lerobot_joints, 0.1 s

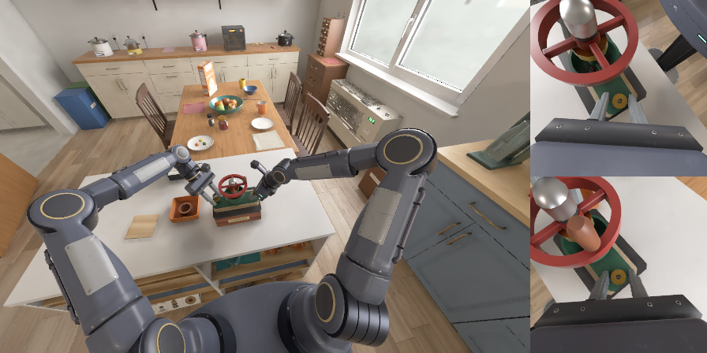R joints 20 38 36 109 -44 23 -14, 507 -70 119, 32 44 -84, 81 -59 0, 35. L joints 21 60 47 72 -27 80 -99, 512 87 123, -33 -44 -83, -81 59 1, 35. Torso joints 506. Base. Camera 52 -17 720, 66 -15 -73, -22 -98 0
{"right_j1.pos": 20.1, "right_j2.pos": 38.5, "right_j3.pos": 35.8, "right_j4.pos": 109.3, "right_j5.pos": -43.6, "right_j6.pos": 23.0, "right_j7.pos": -13.7, "right_grip.pos": 32, "left_j1.pos": 20.6, "left_j2.pos": 59.6, "left_j3.pos": 46.6, "left_j4.pos": 71.8, "left_j5.pos": -27.2, "left_j6.pos": 80.2, "left_j7.pos": -99.2, "left_grip.pos": 32, "t1.pos": 506.3, "forward.pos": 0.0, "left.pos": 0.0, "turn_left.pos": 0.0}

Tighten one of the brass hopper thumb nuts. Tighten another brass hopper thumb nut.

{"right_j1.pos": 31.3, "right_j2.pos": 48.1, "right_j3.pos": 51.0, "right_j4.pos": 101.0, "right_j5.pos": -39.5, "right_j6.pos": 39.1, "right_j7.pos": -40.3, "right_grip.pos": 32, "left_j1.pos": 25.3, "left_j2.pos": 53.1, "left_j3.pos": 45.3, "left_j4.pos": 83.1, "left_j5.pos": -23.7, "left_j6.pos": 64.1, "left_j7.pos": -84.6, "left_grip.pos": 32, "t1.pos": 506.2, "forward.pos": 0.0, "left.pos": 0.1, "turn_left.pos": 0.0}
